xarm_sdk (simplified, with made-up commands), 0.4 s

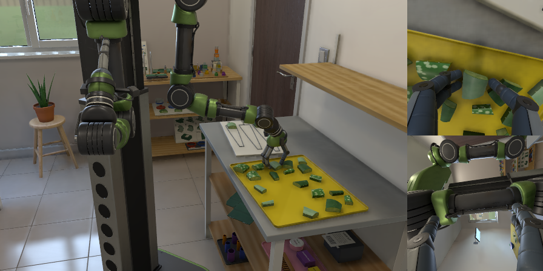R 117 -264 1323, -57 81 14, -12 9 -99, 126, tips 0 -75 146, 12 74 147, -12 74 147. L 386 399 821, 0 0 -100, 61 79 0, 47, tips 0 33 146, 12 -32 147, -12 -31 147. Base. Camera 784 -940 1530, -45 80 -39, 87 49 0
right.set_servo_cartesian([116.9, -263.7, 1323.3, -81.7, 2.3, 35.7])
right.set_gripper_position(850)
right.move_thumb(0.0, -74.8, 145.6)
right.move_index(11.5, 73.6, 146.7)
right.move_middle(-11.5, 73.6, 146.7)
left.set_servo_cartesian([385.5, 398.5, 821.1, 179.9, 0.0, 142.1])
left.set_gripper_position(319)
left.move_thumb(0.0, 32.8, 145.7)
left.move_index(11.5, -31.7, 146.8)
left.move_middle(-11.5, -31.4, 146.8)
base.move(0.0, 0.0, 0.0)

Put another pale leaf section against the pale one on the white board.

right.set_servo_cartesian([117.0, -263.4, 1323.3, -81.7, 2.3, 35.7])
left.set_servo_cartesian([390.9, 393.5, 821.0, 180.0, 0.0, 142.1])
left.set_gripper_position(322)
left.move_thumb(0.0, 32.5, 145.5)
left.move_index(11.5, -31.5, 146.7)
left.move_middle(-11.5, -31.7, 146.9)
